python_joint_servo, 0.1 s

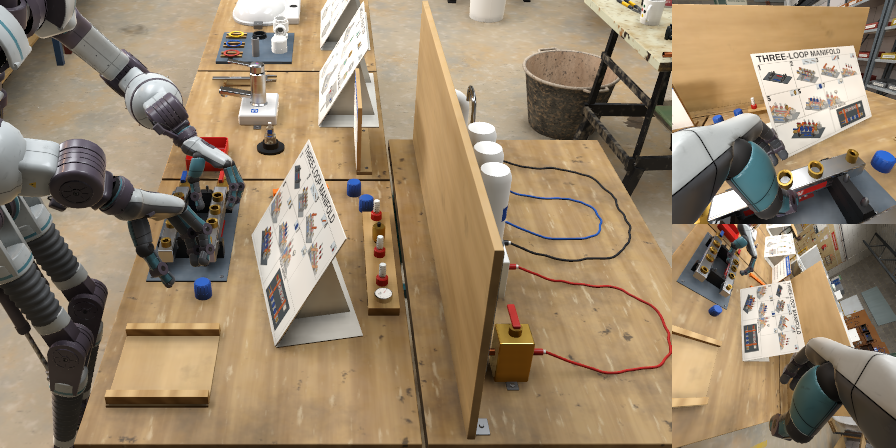R joints 65 110 -64 119 109 -33 -63, 488 -589 335, 37 -30 -88, 58 82 -4, 52, tips 21 22 153, 30 94 155, 6 94 155. L joints 30 43 -55 133 11 -64 78, 464 -6 93, 2 -47 -88, -100 3 -4, 52, tips 21 -22 153, 30 -95 155, 6 -95 155. Torso joints 544. Base. Camera 732 -1712 1185, 2 83 -56, 100 -2 1
right.servo_j([1.129, 1.925, -1.118, 2.076, 1.910, -0.571, -1.093])
right.gripper.move(0.052)
right.move_thumb(0.021, 0.022, 0.153)
right.move_index(0.030, 0.094, 0.155)
right.move_middle(0.006, 0.094, 0.155)
left.servo_j([0.518, 0.743, -0.954, 2.316, 0.197, -1.117, 1.362])
left.gripper.move(0.052)
left.move_thumb(0.021, -0.022, 0.153)
left.move_index(0.030, -0.095, 0.155)
left.move_middle(0.006, -0.095, 0.155)
torso.move(0.544)
base.move(0.000, 0.000, 0.000)

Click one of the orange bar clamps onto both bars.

right.servo_j([1.128, 1.925, -1.118, 2.076, 1.908, -0.571, -1.091])
right.move_index(0.030, 0.094, 0.154)
right.move_middle(0.006, 0.094, 0.154)
left.servo_j([0.580, 0.772, -0.983, 2.346, 0.128, -1.142, 1.286])
left.gripper.move(0.051)
left.move_thumb(0.022, -0.022, 0.153)
left.move_index(0.030, -0.093, 0.155)
left.move_middle(0.006, -0.093, 0.155)
